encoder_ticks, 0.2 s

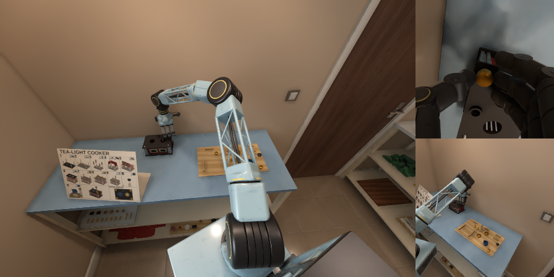R joints 25 65 53 73 -52 67 -139, 882 26 995, 0 -1 -100, -98 18 0, 23, tips 0 -24 176, 30 21 178, 0 22 178, -30 21 178. Torso joints 602. Base. Camera 13 165 1757, 63 -33 -70, -46 -89 0
2335,2786,2651,2878,1454,2811,469,23,0,-24,176,30,21,178,0,22,178,-30,21,178,602,0,0,2048

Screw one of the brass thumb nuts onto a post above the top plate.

2335,2786,2650,2878,1454,2810,470,6,0,-22,176,30,20,178,0,19,178,-30,18,178,602,0,0,2048
